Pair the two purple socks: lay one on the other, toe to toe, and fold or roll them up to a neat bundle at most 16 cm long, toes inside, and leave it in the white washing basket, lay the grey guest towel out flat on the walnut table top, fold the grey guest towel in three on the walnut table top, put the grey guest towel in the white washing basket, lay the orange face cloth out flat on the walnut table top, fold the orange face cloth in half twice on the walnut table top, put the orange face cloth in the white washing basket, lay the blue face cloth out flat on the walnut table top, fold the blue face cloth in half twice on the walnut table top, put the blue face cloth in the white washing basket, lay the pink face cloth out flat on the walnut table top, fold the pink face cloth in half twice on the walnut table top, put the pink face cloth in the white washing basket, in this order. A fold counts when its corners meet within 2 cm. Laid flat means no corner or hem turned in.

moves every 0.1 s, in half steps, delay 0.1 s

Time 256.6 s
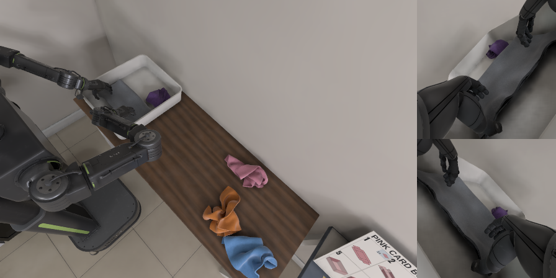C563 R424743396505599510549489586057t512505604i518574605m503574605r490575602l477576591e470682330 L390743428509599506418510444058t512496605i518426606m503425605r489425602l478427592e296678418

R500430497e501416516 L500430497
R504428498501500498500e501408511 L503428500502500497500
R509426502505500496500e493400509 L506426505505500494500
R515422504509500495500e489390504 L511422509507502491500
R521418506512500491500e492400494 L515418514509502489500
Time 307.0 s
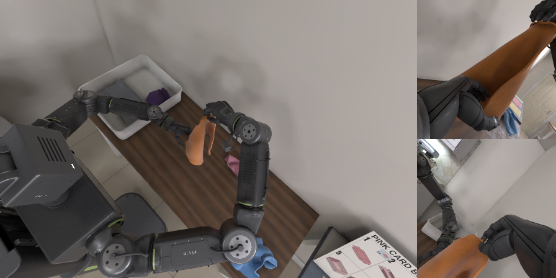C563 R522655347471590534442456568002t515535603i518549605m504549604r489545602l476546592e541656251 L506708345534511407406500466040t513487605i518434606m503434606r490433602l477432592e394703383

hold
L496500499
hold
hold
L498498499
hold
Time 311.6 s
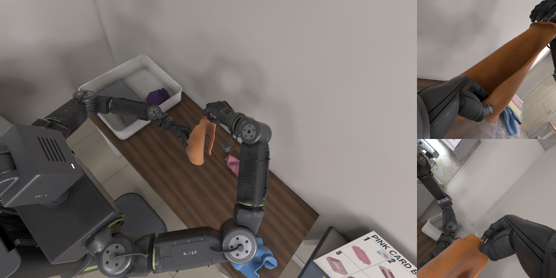C563 R522655347471590534442456568002t515535603i518549605m504549604r489545602l476546592e541656251 L505708345534511407406500466002t513465603i518452605m503450604r490455603l477453592e394703383

hold
hold
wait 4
R498500499 L494492505503500500500
R498500499500504500500 L489482514508498496500i499508497
R500498500500508500500 L480468530518496493500
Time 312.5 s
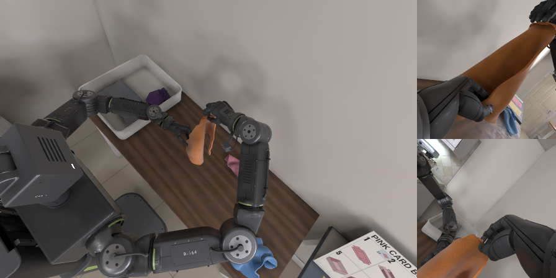C563 R522655347471590534442456568002t515535603i518549605m504549604r489545602l476546592e541656251 L505707346534513407406501465002t513465603i518452605m503450604r490455603l477453592e393702383

R500498500502512501500 L472456544526494492500
R500498500502516501500 L467448550532494491500
R500498500502518501500 L467446553536492489500
R502498501502518501500 L469448554537492491500
R503498502504518501500 L470452553537490491500e465444516
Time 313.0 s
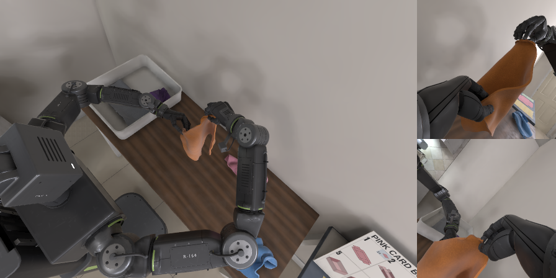C563 R523655347475589538452454575002t515535603i518549605m504549604r489545602l476546592e541656247 L498696358542534416409518462002t513465603i517452605m503450604r490456603l477453592e385692388

R505500504504518501500 L474456551536488492500
R502500504504518501500 L477462548534488491500
R505502504503518502500 L478466546535486494500
R506506505503520502500 L479468544535486494500
R507512508503520502500e499496484 L482468544535484494500
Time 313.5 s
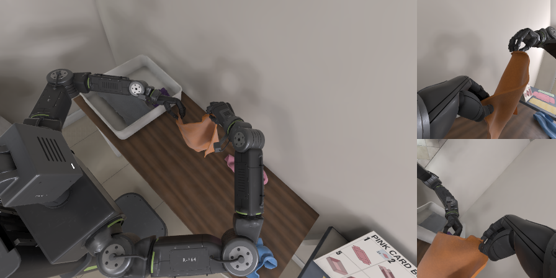C563 R524656349480587544464452580002t514535603i518549605m504550605r489545602l476546592e541656244 L494689370552552432415533460002t513465603i517452605m503450604r490456603l477453592e377681390

R508516509506520502500e499496484 L483472542534484495500
R508520509506520502500 L486474542534482495500
R511522508508520503500 L487476540532482497500
R510526510509520502500 L488478539532480497500
R512530511509520502500 L491480538532480497500
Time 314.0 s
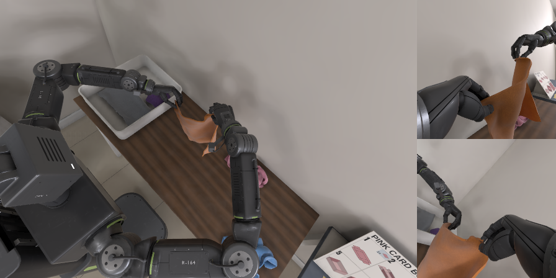C563 R527660352485585550476447582002t514535603i518549605m504550605r489545602l476546592e541656240 L491685379561564453421545459001t513465603i517452605m503450604r490456603l477453592e372671390

R513532512509522502500 L495484536532480497500
R513532512509522502500 L499488534532478497500
R515534514509522502500 L503492535532476497500
R515536516510522500500 L509494534532476497500
R517538518510524500500 L512496534531476499500
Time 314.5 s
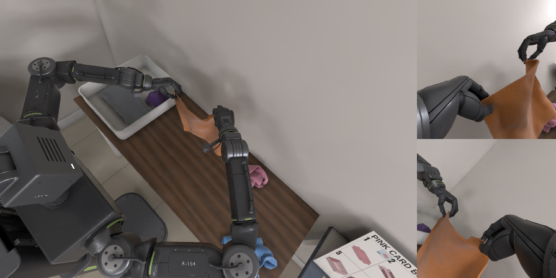C563 R530668356493581558491442581002t514535603i518549605m504550605r489545602l476546592e541656238 L492683389568571481429557459001t513464603i517451605m503450604r490456603l477453592e371671390

R517542520510524500500 L515498536531474499500
R517546523513524500500 L518500536530474497500
R519550524513524500500 L519500537530474497500e530526503
R521550526514526498500 L522502537528474499500e535522504
R523548525514526498500 L523504533526474499500e538520503
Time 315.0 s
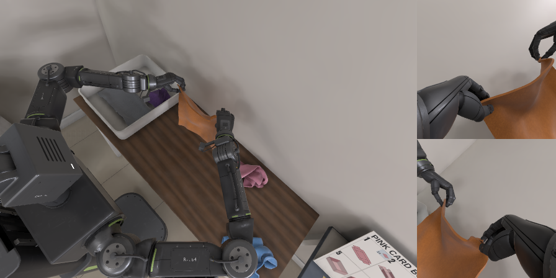C563 R535678361504576565505435576002t513535603i518549605m504550605r489545602l476546592e542665241 L496683398569572510437566460001t513464603i517451605m503450604r490456603l477453592e376677390

R520540520514522498500 L519504524520480500500
R515528514510516500500i499493498 L514502515516486499500
R505514506 L507500508
hold
R498500499501502498500 L498498499500498500500
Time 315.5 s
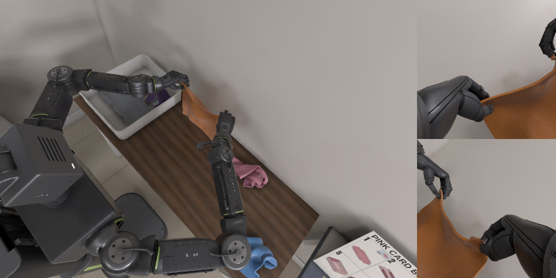C563 R538684365511572569513431571002t513535603i518549605m504550605r489545602l476546592e541677244 L499684403568570524441571461001t513464603i517451605m503450604r490456603l477453592e381679391

Rm500496499
hold
Ri500492498
Rr500499500
Rl500499500
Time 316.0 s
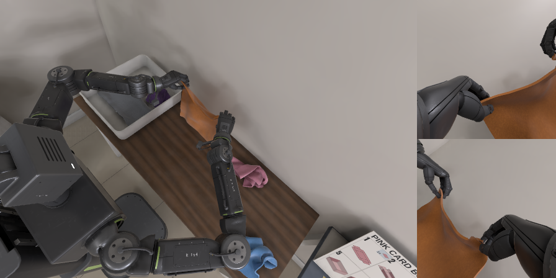C563 R538684365512572569513430571001t513535603i518548605m503550605r489544602l476546592e541677244 L499684403567570525441571460001t513464603i517451605m503450604r490456603l477453592e381679391

Rt501510496i499492497m500496498
hold
hold
hold
hold
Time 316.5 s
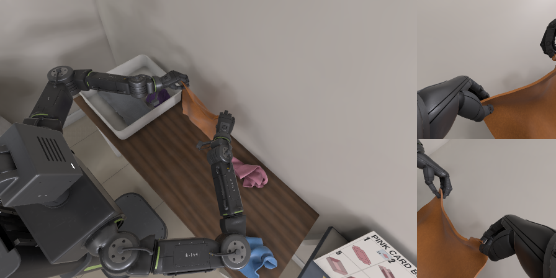C563 R538684365512572569513430571001t513535603i518548605m503549605r489544602l476545592e541677244 L499684403567570525441571460001t513464603i517451605m503450604r490456603l477453592e381679391

hold
hold
hold
hold
hold
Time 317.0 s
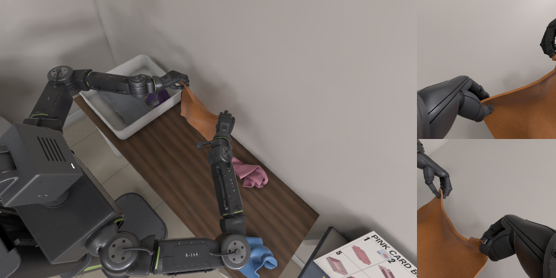C563 R538684365512572569513430571001t513535603i518548605m503549605r489544602l476545592e541677244 L499684403567570525441571460001t513464603i517451605m503450604r490456603l477453592e381679391

hold
hold
hold
hold
hold
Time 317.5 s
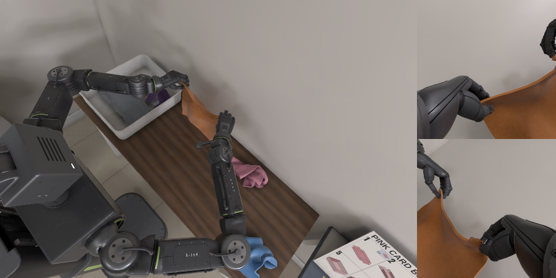C563 R538684365512572569513430571001t513535603i518548605m503549605r489544602l476545592e541677244 L499684403567570525441571460001t513464603i517451605m503450604r490456603l477453592e381679391

hold
hold
hold
hold
hold
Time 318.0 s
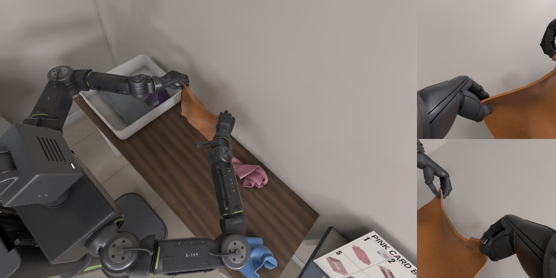C563 R538684365512572569513430571001t513535603i518548605m503549605r489544602l476545592e541677244 L499684403567570525441571460001t513464603i517451605m503450604r490456603l477453592e381679391

hold
hold
hold
hold
hold
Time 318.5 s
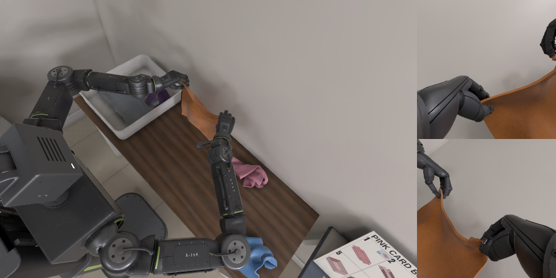C563 R538684365512572569513430571001t513535603i518548605m503549605r489544602l476545592e541677244 L499684403567570525441571460001t513464603i517451605m503450604r490456603l477453592e381679391

hold
hold
hold
hold
hold
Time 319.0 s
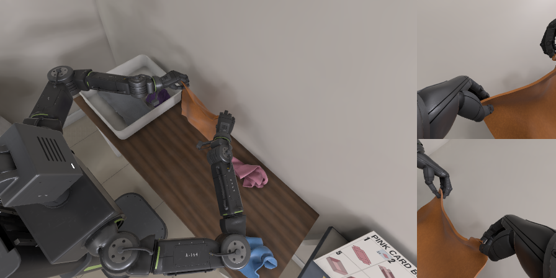C563 R538684365512572569513430571001t513535603i518548605m503549605r489544602l476545592e541677244 L499684403567570525441571460001t513464603i517451605m503450604r490456603l477453592e381679391

hold
hold
hold
hold
hold
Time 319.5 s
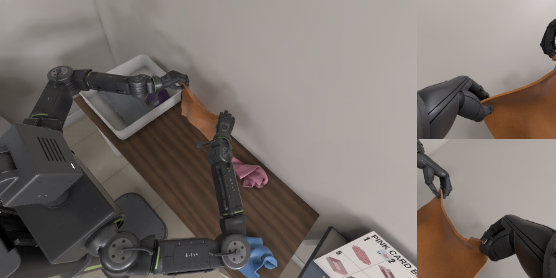C563 R538684365512572569513430571001t513535603i518548605m503549605r489544602l476545592e541677244 L499684403567570525441571460001t513464603i517451605m503450604r490456603l477453592e381679391

hold
hold
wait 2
R501504496500498500500 L500506497502500501500
R503514492 L502514494503502502500
R508528483500496500500 L504528491506504505500
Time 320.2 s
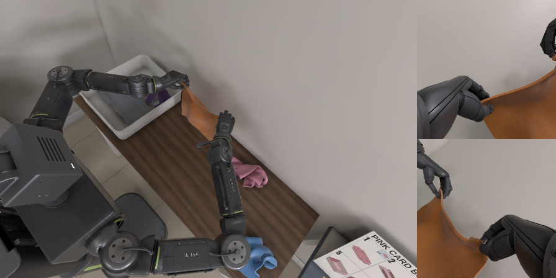C563 R539685365512572569513430571001t513535603i518548605m503549605r489544602l476545592e541677244 L499685403567570525441570461001t513464603i517451605m503450604r490456603l477453592e381680391

R508540476500496500500 L505538486508504506500
R505548474500496500500 L502548484508504506500
R496552472500496500500 L496552482505504506500
R485552471 L485552476504502505500
R473552467497498500500 L475550471501500506500
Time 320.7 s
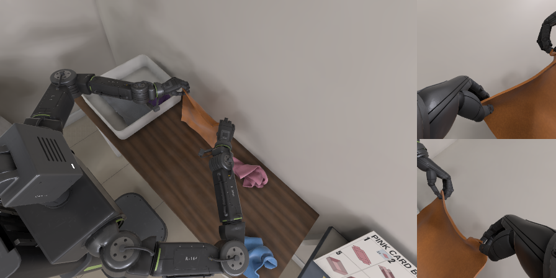C563 R539696359510572569511430571001t513535603i518548605m503549605r489544602l476545592e540683238 L499695399564572526436569466001t513464603i517451605m503450604r490456603l477453592e381684390

R460550460496500499500e491526468 L463550459498500506500
R452550451494500501500e491520463 L453550452496500505500
R445548446492500501500e489522459 L447550445496500505500
R444550445492500501500e486524459 L443548442496500505500
R445550446492500501500 L445550443497500508500
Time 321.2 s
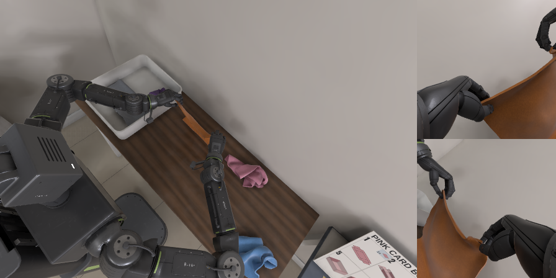C563 R529707349509575566511434574001t513535603i518548605m503549605r489544602l476545592e537689229 L489707389562575525434566465001t513464603i517451605m503450604r490456603l477453592e373689387

R449552449492498501500 L447552447497500508500
R450552450492498501500 L451552448497502508500
R452552451492500501500 L452552451495500506500e471508488
R452552451492500501500 L453554449495500506500
R452554451492500501500 L453554452496500509500
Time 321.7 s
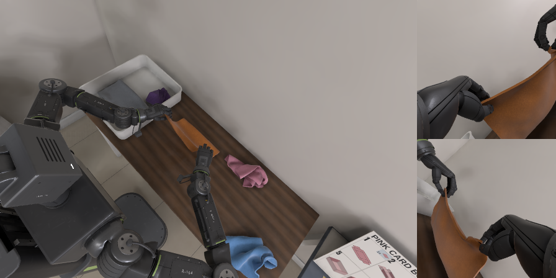C563 R518719338509579561511438578001t513535603i518548605m503549605r489544602l476545592e534694221 L478719378558578523431562463001t513464603i517451605m503450604r490456603l477453592e365692384

R453554452492500501500 L455554451496500509500
R454554455492500501500 L455554453496500509500
R457552457490500503500 L457554455497500508500
R459552459490498503500 L459552459497502508500
R460550460490498503500 L462550461496502509500
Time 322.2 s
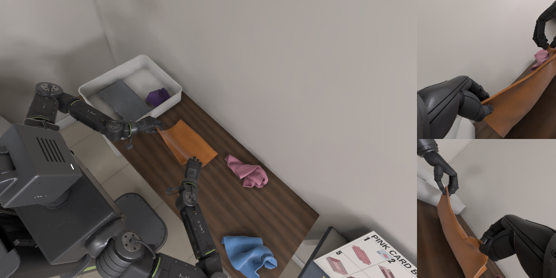C563 R509730329508582556512443581001t513535603i518548605m503549605r489544602l476545592e529699214 L469730368553582521428557461001t513464603i517451605m503450604r490456603l477453592e360695380

R462550461489500502500 L463550462494500511500
R462548464489500502500 L465548463494500511500
R465548466489500502500 L467546465496500509500
R467544467489500502500e492508491 L468544466496500509500
R470542470489500502500 L471542468496500509500
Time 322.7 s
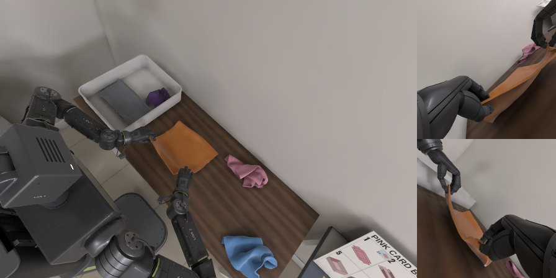C563 R501741320507587550513450586001t513535603i518548605m503549605r489544602l476545592e526702211 L461741360547586518424550460001t513465603i517451605m503450604r490456603l477453592e357699377

R471538473489500502500 L473538472494500511500
R474536475490500503500 L475538473493500510500e498506496
R477532478492498501500 L477532478494500508500
R480528480492498501500 L480528480497500508500
R484522485493500500500 L485520484498500506500
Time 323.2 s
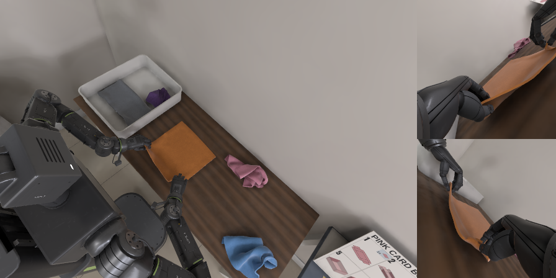C563 R495750315506590543513457589001t513535603i518548605m503549605r489544602l476545592e524704209 L456749354541590514421543458001t513465603i517451605m503450604r490456603l477453592e356700376

R488514489494500501500 L491514488498500506500
L495508494
L497502498
hold
hold
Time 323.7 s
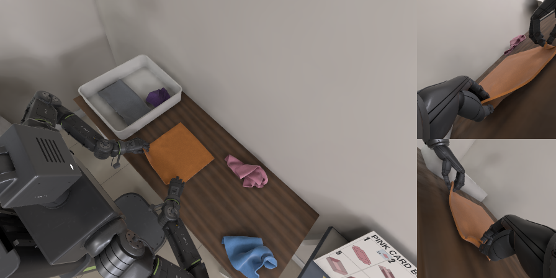C563 R494752313505591540513459590001t513535603i518548605m503549605r489544602l476545592e524704209 L454752352538591513419540457001t513465603i517451605m503450604r490456603l477453592e356701375

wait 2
R498500496
R499500494498500499500t501507498i500495498m500497499r500501500l500501500 L497500498500502500500t501494498i500506498m500502500r500499500l500499500
R499500492t500498500i500500499m500501500r500505500l500505500 L494500495t500503500i500500499m500499500r500494500l500495500
R497498490497498500500t500492501i500504500m500503500r500507500l500507500 L491498496500502503500t500508501i500497500m500498500r500493499l500495500
R497498490497498500500i500503500r500507500l500506500 L492498497500502503500t499509501i500497500m500498500r500494500l500494500
R497498490497498500500t500490501i500506500m500505500r500508500l501507500 L492498497500504503500t499510502i500494501m500496501r500494500l500493500
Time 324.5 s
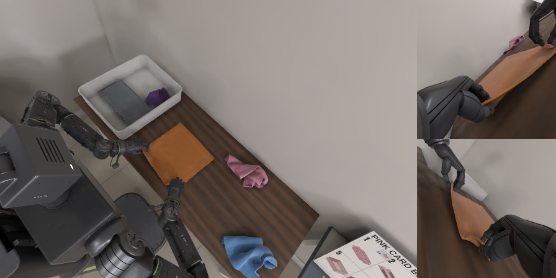C563 R494752312505592539512461591008t513530604i518550605m503551605r489549602l476551592e524703209 L453752352538592513418540458008t513470603i517450605m503449604r490450602l477449592e355700375

R497500490497498500500t500495500i500503500m500503500r500504500 L494500495500504503500t500505501i500496501l500495500
R497500490497498500500t500494500i500506500m500506500r500506500l500507500 L492500497t500505500i500495500m500495500r500494500l500494500
R497500490496498499500t500498500i500503500m500503500r500503500l500504500 L492500497500502503500t500501500i500499500m500498500r500498500l500498500
R497500490494498501500t500495500i500506500m500506500r500506500l500506500 L491498496500502503500t500506500i500494500m500494500r500494500l500494500
R497498490t500497500i500503500m500503500r500503500l500503500 L492498494500504503500t500502500i500498500m500498500r500498500l500498500
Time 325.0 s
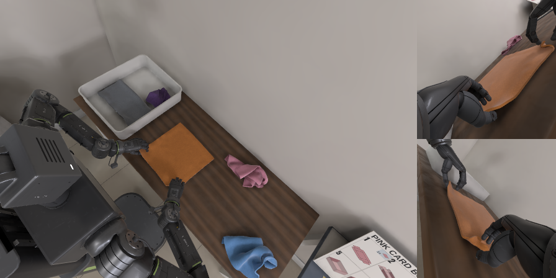C563 R493752310504593537511463592023t513522604i518557605m503557605r489558602l477560592e525702208 L452752351536592512417538460022t512478605i517444606m503443605r490443602l477441592e354699375

R499498492497498500500t500494500i500506500m500506500r500506500l500505500 L494498495500504503500t500507500i500494500m500494500r500494500l500494500
R499498492497498500500t500497500i500503500m500503500r500503500l500503500 L494500495500502503500t500502500i500499500m500499500r500499500l500499500
R498498493t500495500i500504500m500504500r500504500l500504500 L495500496500502503500t500505500i500495500m500495500r500495500l500496500
Lm500497500r500497500
R498500496 L497498498
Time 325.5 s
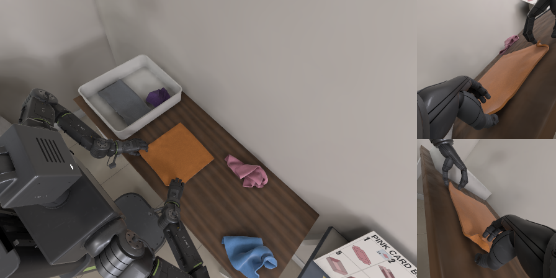C563 R493752308503594535510465593037t512515604i518564605m503564605r489565602l477566592e525700207 L451752351534593512415536462036t512485605i517436606m503436605r490436602l477434592e354698376

R500500497
hold
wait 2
R498488499e503486502 L500490500e503488502
R498472499e503470502 L500472500e503472502
R498454499e502456501 L498454499e502456501
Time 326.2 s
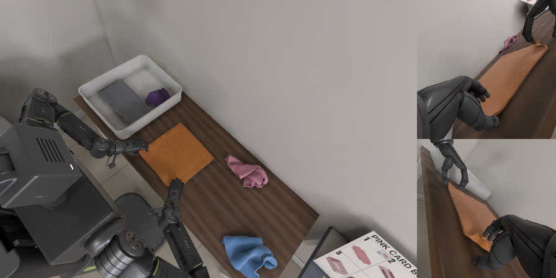C563 R493751308503594535510465593039t512514604i518565605m503565605r489565602l477567592e525698207 L450751351534593512415536462038t512486604i517435606m503436605r490435602l477434592e354696376

R498446499e500450500 L498446499e500450500
R498446499e500448500 L498446499e500448500
R498456499e499452502 L498454499e501452498
R498474499 L498472499e501468498
hold
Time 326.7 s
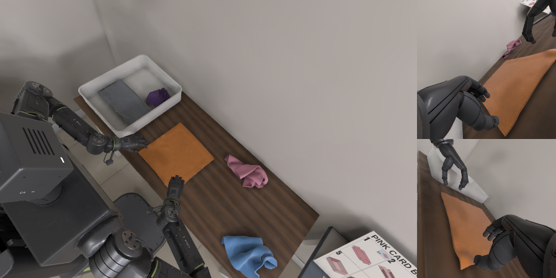C563 R493740308503594534510465593039t512514604i518565605m503565605r489565602l477567592e525688207 L450740351534593512415536462038t512486605i517435606m503436605r490435602l477434592e354686376

hold
hold
R500500497497498500500 L498500499499504504500
R500502497492498501500t500501500 L497504500498510509500i500501500
R498508496486496502500t500506500i500498500m500499500 L498510503496522515500
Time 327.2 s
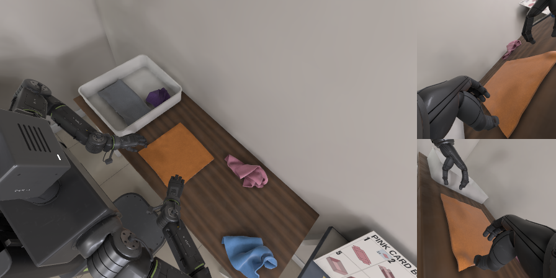C563 R493741307503595532510468594038t513514604i518565605m503565605r489565602l477567592e526687208 L450740351531594510412533465038t512486604i517436606m503435605r490435602l477434592e354685376

R498514496482494501500t500501500i500499500r500499500l500499500 L495514506497530520500t500499500
R498518496477494500500t500504500i500498500 L495518506496534525500
R498520496476494502500t500498500i499500500 L495518506496534525500m500501500r500501500
R497520498477494500500i499500500 L496518505498532523500
R498520496479494502500i500501500 L498518503500528520500
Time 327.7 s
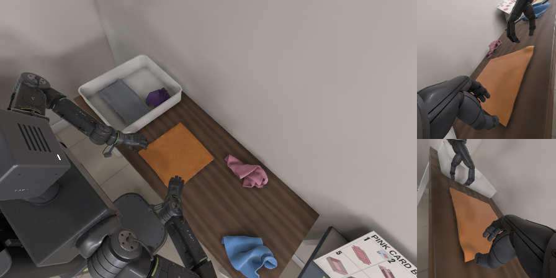C563 R493745306501599516505484599035t512516604i517563605m503564605r489564602l477566592e528687213 L449745352515599502402516488036t512485605i517436606m503436605r490436602l477434592e356679380

R497520498484496501500 L497520500500520517500
R497522498486498502500 L497522500499514514500
R498522499489498502500 L498522499500508513500
R498522499490498500500 L500522500500504510500
R498522499491500498500 L501522498500500510500
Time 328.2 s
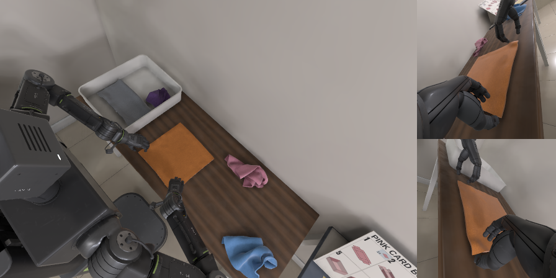C563 R492750306500600506503494600036t512515604i518564605m503564605r489564602l477566592e529689217 L449750352505600500400505496036t512485605i517436606m503436605r490436602l477434592e360679382

R500522500493500500500 L500522497500500507500
R498522499494500501500 L500522497501500506500
R498520499 L498520499
R498516499497500500500 L498516499500500503500
R498510499 L498510499
